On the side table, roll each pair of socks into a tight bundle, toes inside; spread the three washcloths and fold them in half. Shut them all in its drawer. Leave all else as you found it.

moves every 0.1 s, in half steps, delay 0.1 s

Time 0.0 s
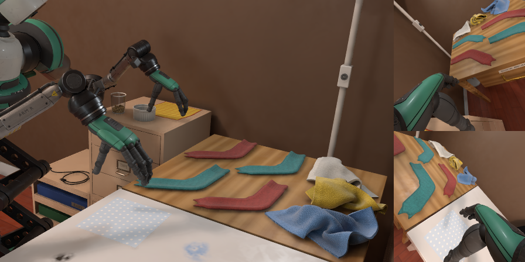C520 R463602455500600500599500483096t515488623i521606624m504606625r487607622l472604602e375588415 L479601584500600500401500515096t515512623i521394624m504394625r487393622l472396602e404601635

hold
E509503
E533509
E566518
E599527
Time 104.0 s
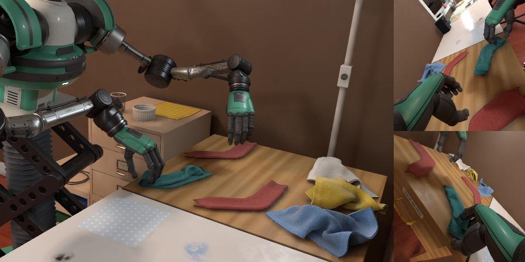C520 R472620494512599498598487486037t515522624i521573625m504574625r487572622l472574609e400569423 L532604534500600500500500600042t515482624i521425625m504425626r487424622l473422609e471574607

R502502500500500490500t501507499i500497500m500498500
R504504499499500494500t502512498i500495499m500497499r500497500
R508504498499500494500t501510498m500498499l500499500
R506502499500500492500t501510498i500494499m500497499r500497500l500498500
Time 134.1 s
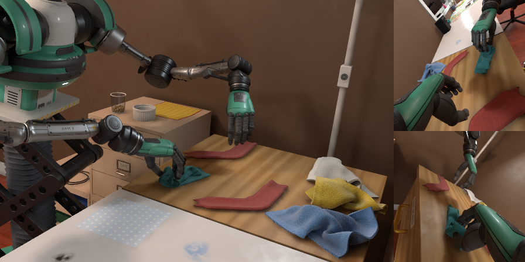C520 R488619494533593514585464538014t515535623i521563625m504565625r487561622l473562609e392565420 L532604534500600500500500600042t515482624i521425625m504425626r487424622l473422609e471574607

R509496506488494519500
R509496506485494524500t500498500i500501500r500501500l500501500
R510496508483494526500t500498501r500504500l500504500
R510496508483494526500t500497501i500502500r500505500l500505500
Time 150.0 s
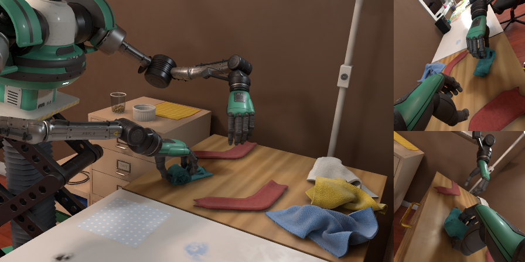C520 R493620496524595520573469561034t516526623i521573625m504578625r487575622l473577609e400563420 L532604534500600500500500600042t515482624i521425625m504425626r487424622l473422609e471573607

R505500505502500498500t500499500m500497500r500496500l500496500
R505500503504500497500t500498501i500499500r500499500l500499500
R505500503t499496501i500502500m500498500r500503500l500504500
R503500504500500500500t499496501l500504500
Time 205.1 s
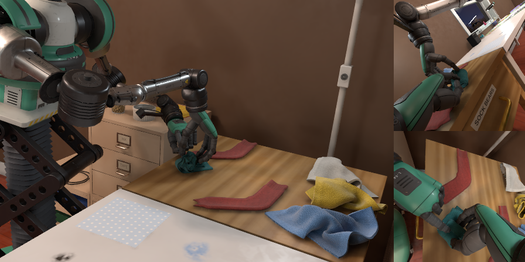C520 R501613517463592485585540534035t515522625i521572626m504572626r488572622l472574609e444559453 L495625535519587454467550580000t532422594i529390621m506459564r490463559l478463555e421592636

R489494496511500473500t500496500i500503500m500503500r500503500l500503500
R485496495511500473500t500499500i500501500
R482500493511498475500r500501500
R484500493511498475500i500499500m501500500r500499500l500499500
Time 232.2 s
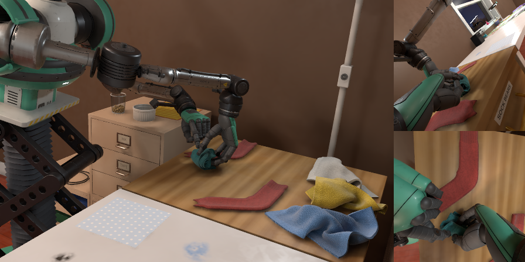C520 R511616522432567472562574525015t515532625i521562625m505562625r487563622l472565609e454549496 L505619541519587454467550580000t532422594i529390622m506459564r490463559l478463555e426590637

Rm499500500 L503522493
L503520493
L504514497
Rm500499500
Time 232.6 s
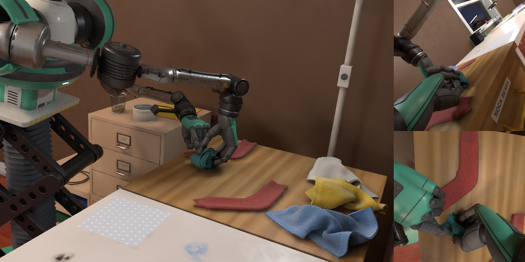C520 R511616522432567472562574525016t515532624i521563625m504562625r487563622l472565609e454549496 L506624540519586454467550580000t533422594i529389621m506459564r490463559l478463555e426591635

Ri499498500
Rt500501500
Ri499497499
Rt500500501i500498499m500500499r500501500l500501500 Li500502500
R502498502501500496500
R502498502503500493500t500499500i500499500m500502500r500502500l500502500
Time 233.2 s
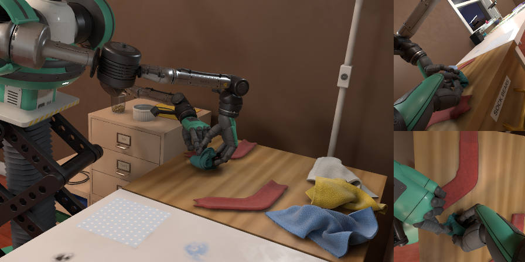C520 R511616522432567472562574525017t515531624i520563626m504562625r487563622l472565609e454549496 L506624540519586453468550580000t532422594i529389621m506459564r490463559l478463555e426591635

R504498499504500491500
R504498499506500491500t500498499i500500499m501503500r500502500l500502500 Li499501501
R504498501504500491500i501501499
R502498502504500491500t501497499i501502499m500502500r500502500l500502500
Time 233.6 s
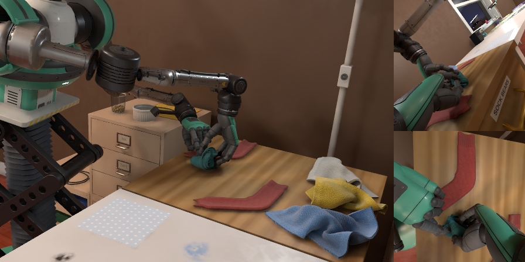C520 R513616522437573474568568527020t515529624i521564625m504565625r487565622l472567609e455550487 L506624540519586454467550580000t533422594i529391621m506459564r490463559l478463555e426591635

R502498502504500491500t500498500i500502500
R504498499506500489500i500502500r500502500l500502500
R504498501507500484500e499496455 Li500499500
R504498501508500482500t500499500i500502500m500501500 L500502500
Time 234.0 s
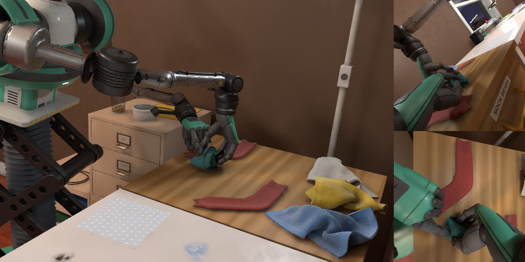C520 R514616522442578476572563529025t515527624i521566625m504567625r487567622l472569609e455551481 L506624540519586454467550580000t533422594i528391622m506459564r490463559l478463555e426591635

R502500502508500480500
R502500502508500480500t500499500m500501500r500501500l500501500 L500502500
R502500502510500480500m500501500 L500502500
R502500502510500480500t500499500i500501500m500501500r500502500l500502500 L500502500
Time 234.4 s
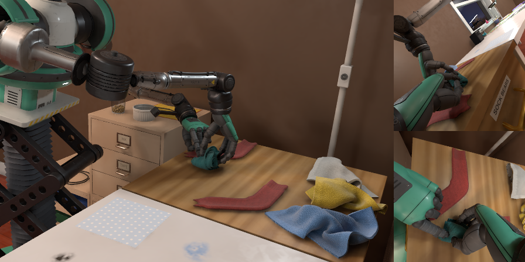C520 R515616523454587481580550532027t515526624i521568625m504568625r487568622l472570609e453551471 L506624540519587454467550580000t532422594i528390622m506459564r490463559l478463555e426592635

R502500502510500480500m500501500r500501500 L500502500
R502500502510500480500t500499500i500501500m500501500r500501500 L500502500
R502500502508500480500 L500502500
R502500502508500478500 L500502500
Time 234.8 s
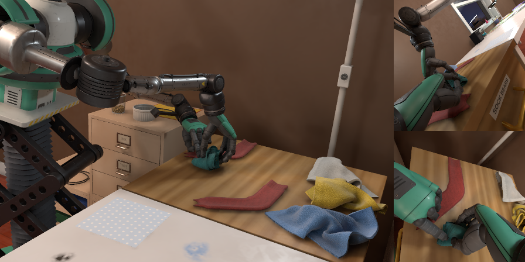C520 R517616523470595488588532536030t515525624i521569625m504569625r487570622l472571609e450553460 L506625540519587454467550580000t532422594i528390622m506459564r490463559l478463555e426592635

R500502500509500476500
R496504499511500475500i500502500r500499500l501499500
R496504499513500475500i500500501m500499500l501500500
R496502501511500475500
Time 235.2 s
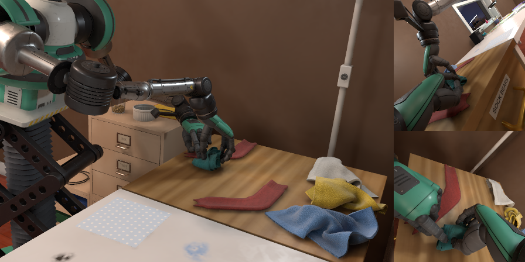C520 R517617524488599495592513537030t514524624i521570625m504569625r487569622l472571609e445555452 L506625540519587454467550580000t532422594i528390622m506459564r490463559l478463555e426592635

R496502501507500484500t501504500i500499500r500496500l500496500
Rt501509499i500496499m500498500r500495500l500495500
Rt501509498m500497499
Rt500505499r500497500l500497500
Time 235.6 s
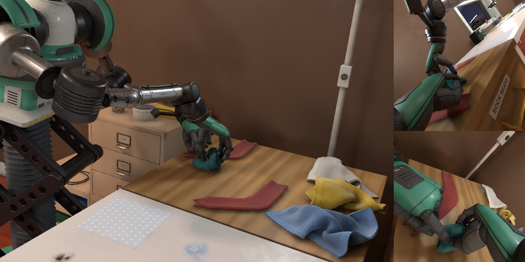C520 R517617524498600499593503537023t515529624i521568625m504568625r487565622l473567609e443557449 L506625540519587454467550580000t533422594i528390622m506459564r490463559l478463555e426592635

Rt500501500m500498500l500498500
Rt500499500i500501500
R502500500t500499500m500500501
R502500502t500497500i500502500m500502500r500503500l500503500
R505500503498500502500t500494501i500503500m500504500r500507500l500507500
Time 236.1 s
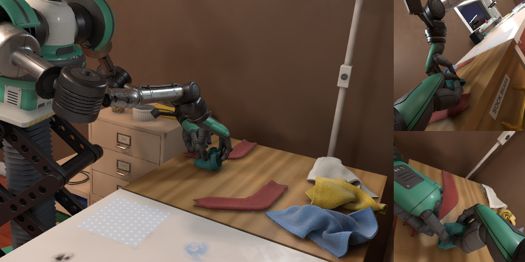C520 R517617524497600499593503537022t515530623i521567625m504566625r487563622l473565609e443557450 L506625540519587454467550580000t533422594i528390622m506459564r490463559l478463555e426592635

Rt500493501m500504500r500508500l500508500
R504500501t500493501i500503501m500503500l500506500
R502500502t500494501
R505500503500500502500t500494500i500503500m500503500r500503500l500503500
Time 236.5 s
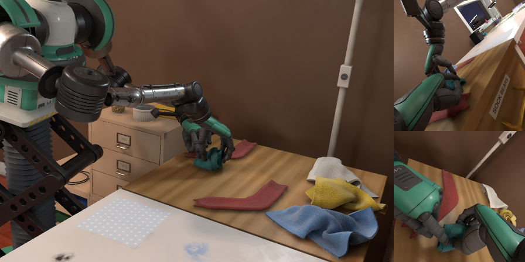C520 R518617524496600498593504537032t515524624i521570625m504570625r487571622l473573609e444556451 L506625540519587454467550580000t533422594i528390622m506459564r490463559l478463555e426592635

R505500503498500502500t500495500
R505500503498500502500t500494500i500504500m500504500r500504500l500504500
R504500501498500502500
R504500501499500504500t501495500i500504500m500504500r500504500l500504500
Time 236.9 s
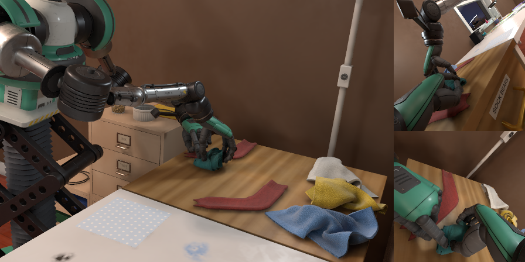C520 R519617525494600497593506537043t515517625i521574625m504574625r487575622l473577609e445556453 L506625540519587454467550580000t532422594i528390622m506459564r490463559l478463555e426592635

R504500501
R505500503t501495500i500503500m500504500r500504500l500504500
R505500503
R504500501t500496500i500504500m500504500r500504500l500504500
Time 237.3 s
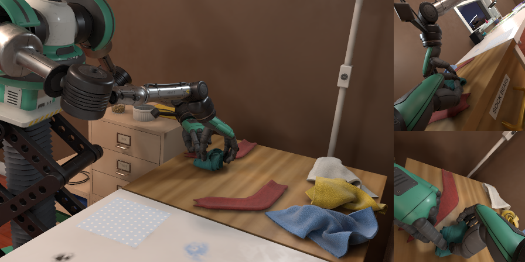C520 R520617525492600497592508537052t515512624i521578625m504579625r487579622l472581609e446556454 L506625540519587454467550580000t532422594i528390622m506459564r490463559l478463555e426592635

R504500499l500502500
R504498501t500496499i500504500m500503500r500504500l500503500
R502498502500500498500
R502500502
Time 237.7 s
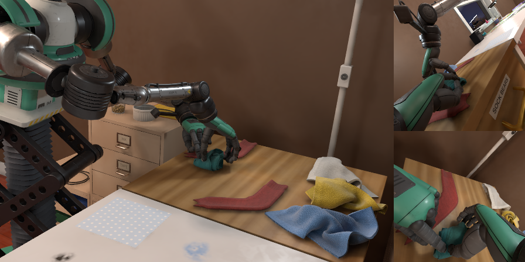C520 R521617526493600497593508537059t515508624i521582625m504582625r487583622l472585609e446556455 L506625540519587454467550580000t532422594i528390622m506459564r490463559l478463555e426592635

Rt500502500
Rt500503501
Rt500504501
hold
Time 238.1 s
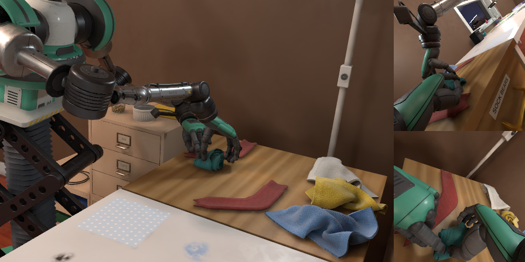C520 R521618526493600497593508537059t515509624i521583626m504583625r487584622l472586609e446556455 L506625540519587454467550580000t533422594i528390622m506459564r490463559l478463555e426592635

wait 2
Rt500501500
R500498500502500498500t500499500i500502500m500502500r500502500l500502500e502494498
R502498502503500495500
R502496502503500495500t500496500i500503500m500504500r500503500l500503500
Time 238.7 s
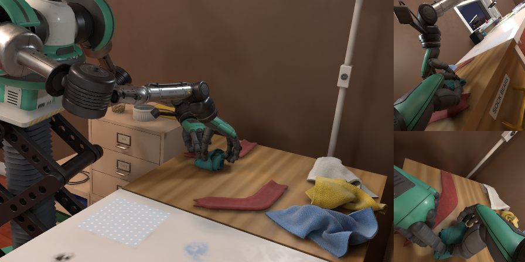C520 R521617526494600497593506537059t515510625i521584626m504584625r487585622l472587609e446556454 L506625540519587454467550580000t532422594i528390622m506459564r490463559l478463555e426592635

R500498500503500493500
R502498500503500493500t500495500i500503500m500504500r500503500l501502500
R502498502503500493500t500496500
R503496504503500493500t500495500i500504500m500503500r500503500l500503499
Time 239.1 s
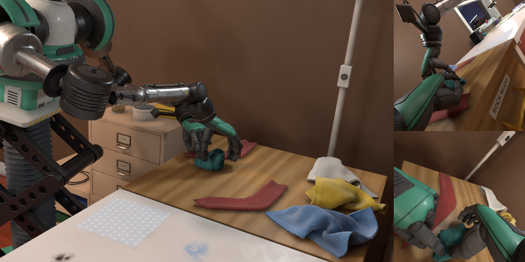C520 R522617526499600500593501537068t515505625i521588626m504588625r487589622l473589609e445556453 L506625540519587454467550580000t533422594i528390622m506459564r490463559l478463555e426592635

R502498502503500493500t500496500
R502498500
R500498500502500498500
hold
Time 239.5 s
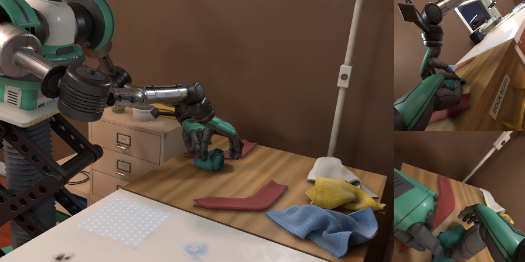C520 R523616526503600501593497537074t515501625i521590626m504590625r487590622l472592608e445557452 L506625540519587454467550580000t533422594i528390622m506459564r490463559l478463555e426592635

hold
Rt501500499
Rt501501499
hold
Rt500501500
hold
Rt500501501
hold
R500498500i500501500m500501500r500501500l500501500
R500494500
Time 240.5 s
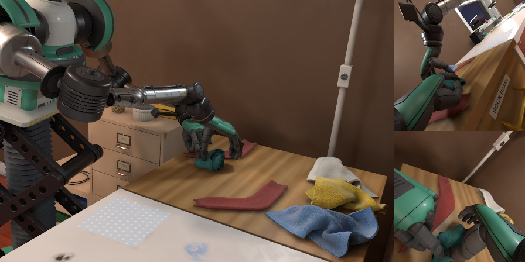C520 R523616526503600501593497537073t515503624i521590626m504590625r487591622l472593608e445557452 L506625540519587454467550580000t533422594i528390622m506459564r490463559l478463555e426592635

R500488500t500499500i499502500m500502500r501502500l500502499
R500486500
R500488500t500498500i500502500m501502500r500502500l500503499
R500488500t500498500
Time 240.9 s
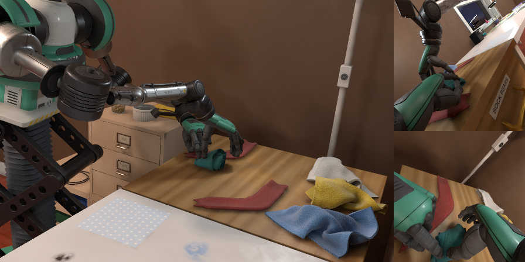C520 R523614526503600501593497537075t515502625i521592626m504592625r488592622l473592608e445556452 L506625540519587454467550580000t532422594i528390622m506459564r490463559l478463555e426592635

R500488500t500498500i500502500m500502500r500502500l500503499
R500488500l500502499
R497486496500494500500t500499500
R494484493498486502500
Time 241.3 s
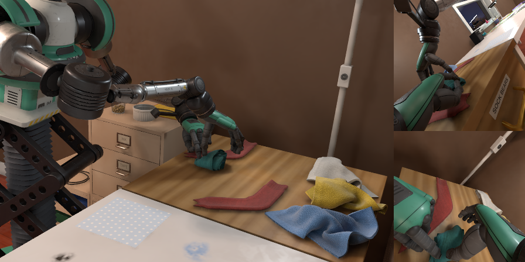C520 R523612526503600501593497538079t515500625i521594626m504594625r488594622l473595607e445555451 L506625540519587454467550580000t532422594i528390622m506459564r490463559l478463555e426592635

R492482489498478502500
R492482489498476502500
R492482489498476502500
R492482489500478502500
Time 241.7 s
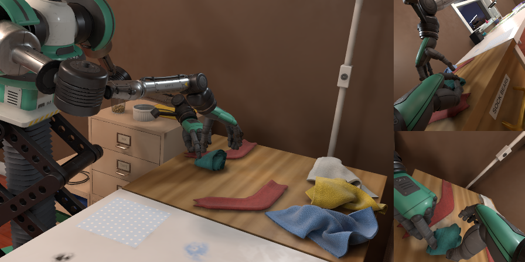C520 R521608524502600500586498552080t515499625i521594626m504594625r488594622l473594608e444553448 L506625540519587454467550580000t532422594i528390622m506459564r490463559l478463555e426592635

R491482488500478502500
R491482488498476502500
R492486491498482502500e498486492
R497494496500492500500
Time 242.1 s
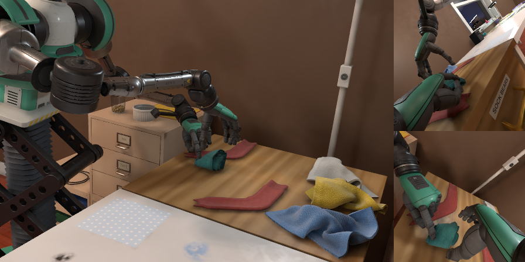C520 R519604522500600500576500566080t515499625i521594626m504594625r488594622l473594608e443551446 L506625540519587454467550580000t533422594i528390622m506459564r490463559l478463555e426592635

R500498500
hold
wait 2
L500496500
L500492500
